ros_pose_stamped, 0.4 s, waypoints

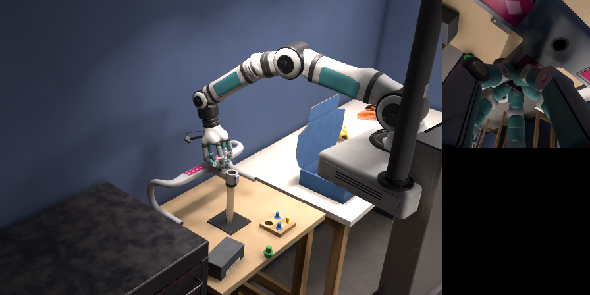R 655 121 230, -33 -5 -94, -16 -98 11, 13, tips 0 -16 146, 7 -2 146, 8 12 146, -8 11 147, -13 -4 147. Base. Camera -636 1321 1251, 65 -60 -47, -66 -75 4
pose: {position: {x: 0.6555, y: 0.1214, z: 0.2296}, orientation: {x: 0.981, y: -0.087, z: -0.167, w: 0.039}}
gripper: {position: 0.0127}
thumb: {thumb_x: 0.0000, thumb_y: -0.0155, thumb_z: 0.1463}
index: {index_x: 0.0072, index_y: -0.0025, index_z: 0.1455}
middle: {middle_x: 0.0079, middle_y: 0.0117, middle_z: 0.1461}
ring: {ring_x: -0.0078, ring_y: 0.0109, ring_z: 0.1469}
little: {little_x: -0.0128, little_y: -0.0039, little_z: 0.1466}
base: {forward: 0.0000, left: 0.0000, turn_left: 0.000}

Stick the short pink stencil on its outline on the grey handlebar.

pose: {position: {x: 0.6548, y: 0.1213, z: 0.2293}, orientation: {x: 0.981, y: -0.087, z: -0.169, w: 0.038}}
gripper: {position: 0.0347}
thumb: {thumb_x: 0.0000, thumb_y: -0.0276, thumb_z: 0.1467}
index: {index_x: 0.0278, index_y: -0.0091, index_z: 0.1462}
middle: {middle_x: 0.0171, middle_y: 0.0229, middle_z: 0.1469}
ring: {ring_x: -0.0146, ring_y: 0.0197, ring_z: 0.1468}
little: {little_x: -0.0231, little_y: -0.0075, little_z: 0.1465}
